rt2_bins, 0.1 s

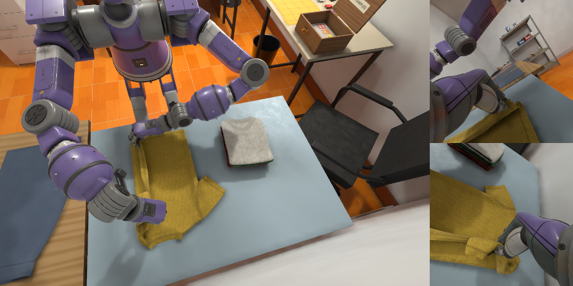R 626 -47 67, -9 -32 -94, 24 91 -33, 0, tips 15 35 125, 21 50 126, 4 48 126, -13 47 122. L 331 -72 52, 3 -53 -85, -5 85 -53, 0, tips 15 -37 126, 21 -52 126, 4 -51 126, -13 -47 122. Base. Camera 786 101 758, -45 15 -88, 26 97 4

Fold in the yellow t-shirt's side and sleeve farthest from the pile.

0 128 130 122 124 128 128 255 128 128 128 128 128 128 128 128 128 128 128 128 128 129 123 123 128 128 255 128 128 128 128 128 128 128 128 128 128 128 128 128 128 128
